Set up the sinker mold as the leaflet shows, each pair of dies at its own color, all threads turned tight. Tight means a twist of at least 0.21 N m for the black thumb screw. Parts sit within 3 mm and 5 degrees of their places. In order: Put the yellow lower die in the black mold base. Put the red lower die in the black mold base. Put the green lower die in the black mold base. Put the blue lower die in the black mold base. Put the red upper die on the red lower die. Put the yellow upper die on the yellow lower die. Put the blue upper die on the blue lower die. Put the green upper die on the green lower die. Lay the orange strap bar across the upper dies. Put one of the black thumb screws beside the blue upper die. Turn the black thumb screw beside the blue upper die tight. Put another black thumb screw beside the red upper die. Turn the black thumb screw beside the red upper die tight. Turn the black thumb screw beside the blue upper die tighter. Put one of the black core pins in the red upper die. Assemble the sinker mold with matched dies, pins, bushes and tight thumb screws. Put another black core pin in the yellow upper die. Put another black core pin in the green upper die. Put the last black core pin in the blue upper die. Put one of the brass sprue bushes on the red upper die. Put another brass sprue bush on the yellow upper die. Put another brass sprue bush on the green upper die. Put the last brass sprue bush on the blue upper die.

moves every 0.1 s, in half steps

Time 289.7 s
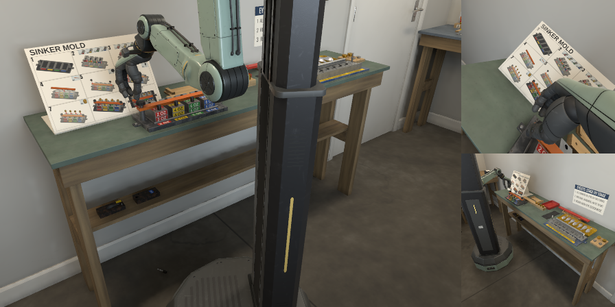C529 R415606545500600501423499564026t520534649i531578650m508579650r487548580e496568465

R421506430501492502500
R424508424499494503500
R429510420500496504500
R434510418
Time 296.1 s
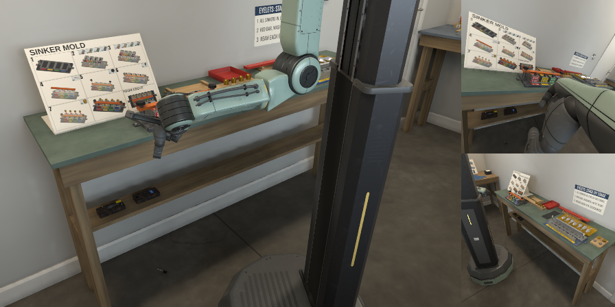C529 R449622485468591524514479597033t522521632i521593638m508553590r487548580e543569482

R467468552489528520500t501506495i502491489
R466468551489528520500t501507498i502491495
R465466549487526521500t500503499i500497499
R467466548489526520500t500504500i501496500
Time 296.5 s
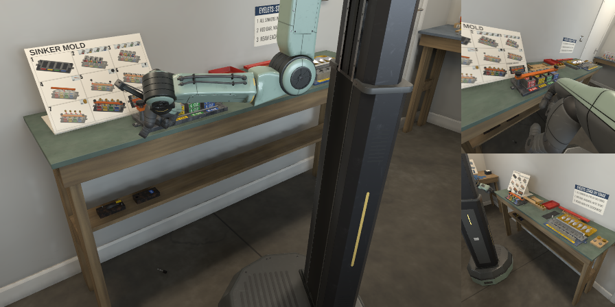C529 R441614496459588523536493593023t522527629i522585630m508553590r487548580e540569480

R474474540492522517500t499498502i500499500
R482482528494516511500t500499499i501495499m500500498r500500499
R491490515497510508500t500501499i500498500m500500499r500500501
R498496505t501503499i499500500r500500501
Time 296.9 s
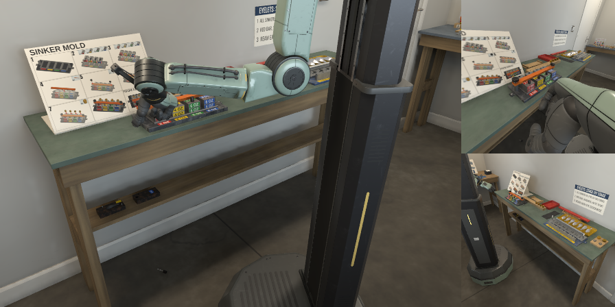C529 R437611502454586524546500589020t522528628i523581630m508553589r487548580e536569479

Ri500499500r500500499
R500500500t500500501i500499500m500500501r500500499
Rt500501500i500500501
R498502501t500502499i500498499m501500500
R500508500t500501500i500499500r500500501e500508500
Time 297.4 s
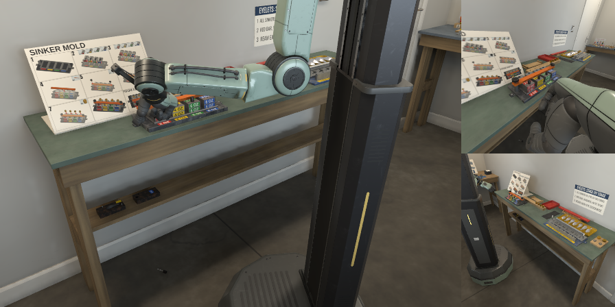C529 R437611502454586524546500589018t522530629i523581631m508553589r487548579e536569479

R500514500t500501500i500499500e500518500
R500522500i500501501e500524500
R500526500i500501500m499500501e500528500
R500532500e500534500
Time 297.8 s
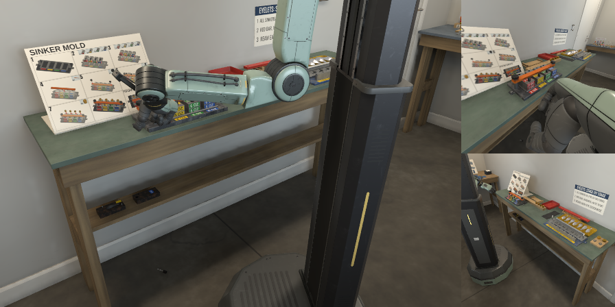C529 R437616502454586524546500589017t523531629i523581631m508553589r487548580e536573479

R500538500e500538500
R500544500e500540500
R500550500e500540500
R500550500e500540500
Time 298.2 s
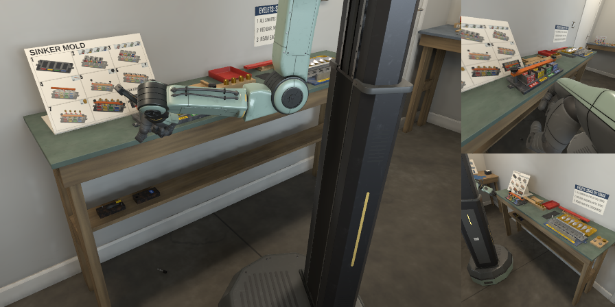C529 R437626502454586524546500589017t523531629i523581630m508553590r487548580e536582479

R500542500e500540500
R500538500e500540500
R500538500e500540500
R500540500e500540500
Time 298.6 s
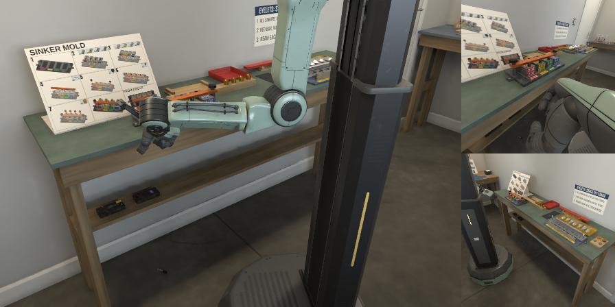C529 R437635502454586524546500589017t523531629i523581630m508553590r487548580e536591479

R500538500e500540500
R500538500e500540500
R500540500e500540500
R500540500e500540500
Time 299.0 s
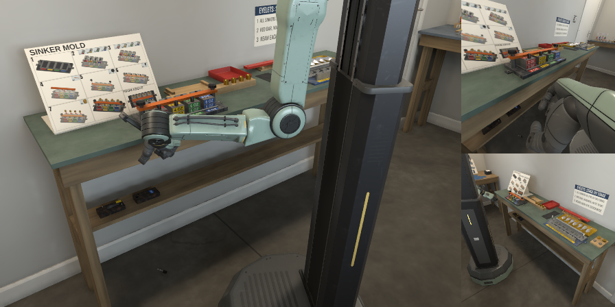C529 R437643502454586524546500589017t523531629i523581630m508553590r487548580e536600479

R500538500e500540500
R500540500e500540500
R500540500e500540500
R500538500e500540500
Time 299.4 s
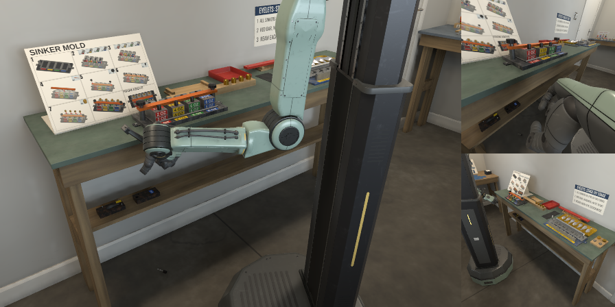C529 R437653502454586524546500589017t523531629i523581630m508553590r487548580e536609479

R500536500e500540500
R500540500e500540500
R500542500e500540500
R500540500e500540500
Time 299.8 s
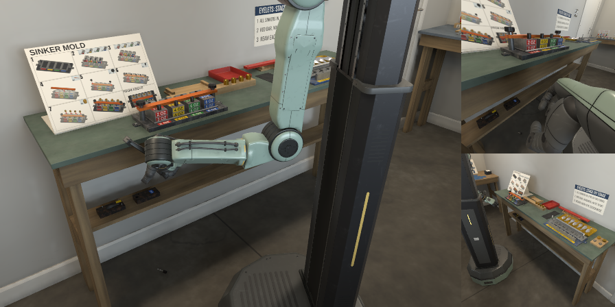C529 R437662502454586524546500589017t523531629i523581630m508553590r487548580e536618479

R500538500e500540500
R502540499e500540500
R502540499e500540500
R500538500e500540500
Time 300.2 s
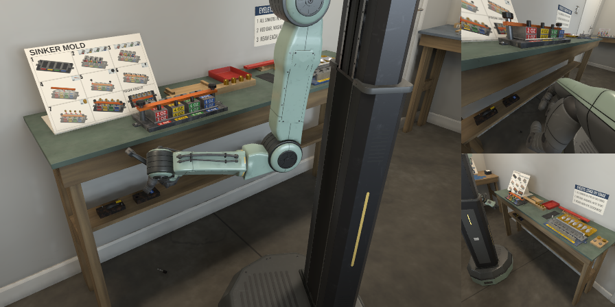C529 R438671502454586524546500589017t523531629i523581630m508553590r487548580e536627479

R500540500e500540500
R500540500e500540500
R500540500e500540500
R500538500e500540500
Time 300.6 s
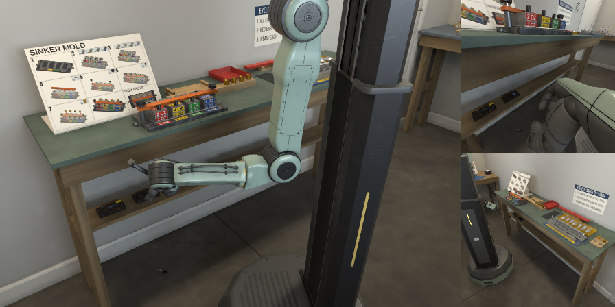C529 R438680502454586524546500589017t523531629i523581630m508553590r487548580e536636479

R500538500e500540500
R500540500e500540500
R500540500e500540500
R500540500e500540500
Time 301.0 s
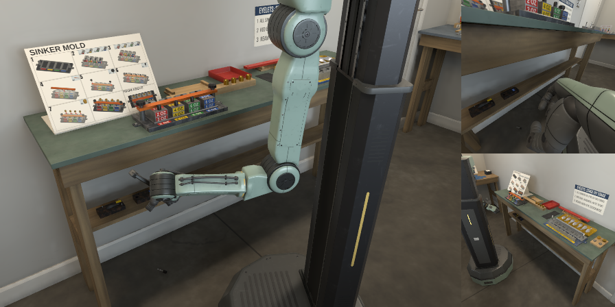C529 R438689502454586524546500589017t523531629i523581630m508553590r487548580e536645479

R500540500e500540500
R500540500e500540500
R500538500e500540500
R500540500e500540500
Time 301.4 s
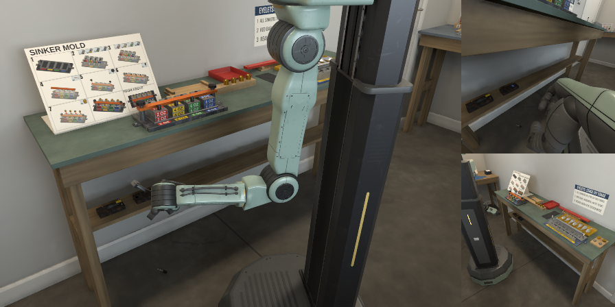C529 R438698502454586524546500589017t523531629i523581630m508553590r487548580e536654479

R500540500e500540500
R500540500e500540500
R500536500e500540500
R500530500e500540500
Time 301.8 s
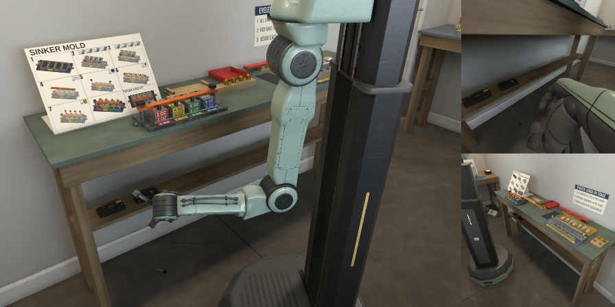C529 R438707502454586524546500589017t523531629i523581630m508553590r487548580e536663479

R500522500e500534500
R500516500e500522500
R500510500e500510500
R500506500
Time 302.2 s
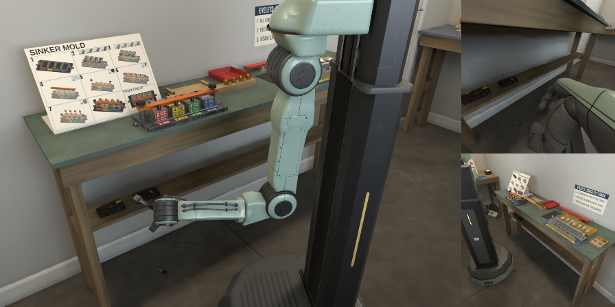C529 R438710502454586524546500589017t523531629i523581630m508553590r487548580e536668479

hold
hold
hold
R500502500
R500506500e500506500
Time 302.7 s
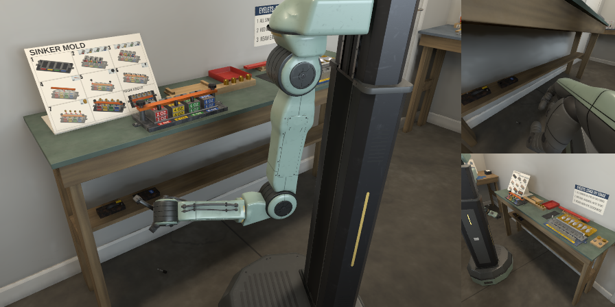C529 R438711502454586524546500589017t523531629i523581630m508553590r487548580e536668479

R500514500e500514500
R500520500e500520500
R500524500e500526500
R500532500e500532500
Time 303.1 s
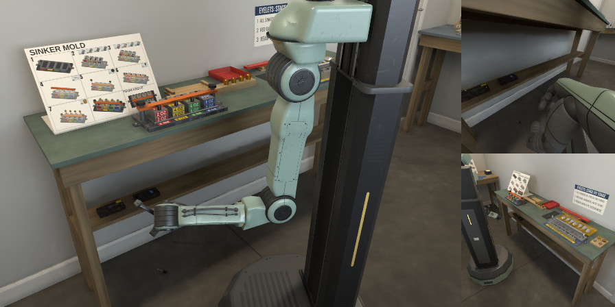C529 R438716502454586524546500589017t523531629i523581630m508553590r487548580e536673479

R500538500e500538500
R500542500e500540500
R500548500e500540500
R500548500e500540500
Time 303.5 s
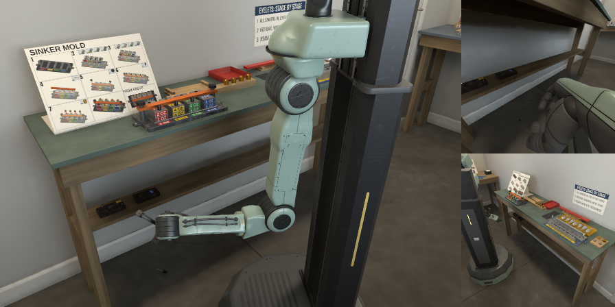C529 R437726502454586524546500589017t523531629i523581630m508553590r487548580e536681479

R500544500e500540500
R500540500e500540500
R500540500e500540500
R500540500e500540500
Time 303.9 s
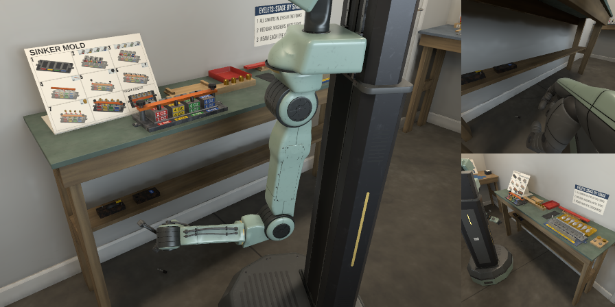C529 R437735502454586524546500589017t523531629i523581630m508553590r487548580e536690479

R500540500e500540500
R500540500e500540500
R500538500e500540500
R500540500e500540500
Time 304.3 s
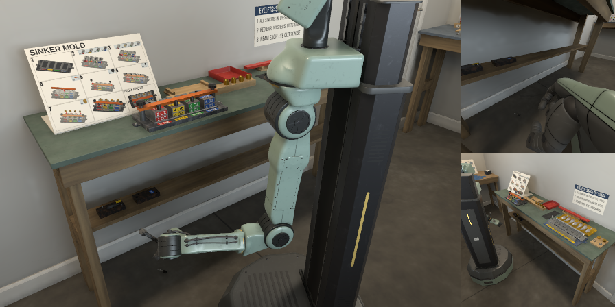C529 R437744502454586524546500589017t523531629i523581630m508553590r487548580e536699479

R500540500e500540500
R500538500e500540500
R500540500e500540500
R500540500e500540500
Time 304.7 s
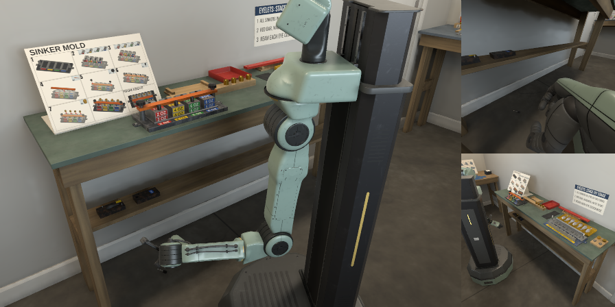C529 R437753502454586524546500589017t523531629i523581630m508553590r487548580e536708479

R500538500e500540500
R500538500e500540500
R500538500e500540500
R500542500e500540500
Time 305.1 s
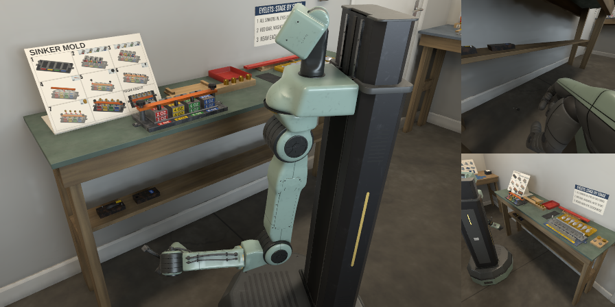C529 R437762502454586524546500589017t523531629i523581630m508553590r487548580e536717479

R500542500e500540500
R500538500e500540500
R500540500e500540500
R500540500e500540500
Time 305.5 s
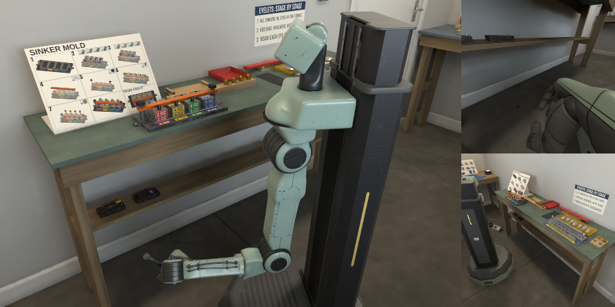C529 R437771502454586524546500589017t523531629i523581630m508553590r487548580e536726479

R500538500e500540500
R500540500e500540500
R500542500e500540500
R500538500e500540500
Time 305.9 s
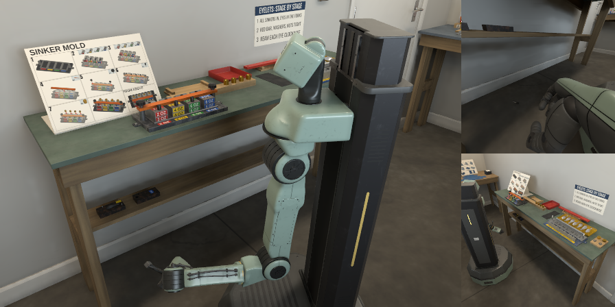C529 R437780502454586524546500589017t523531629i523581630m508553590r487548580e536735479

R500538500e500540500
R500540500e500540500
R500540500e500540500
R500540500e500540500
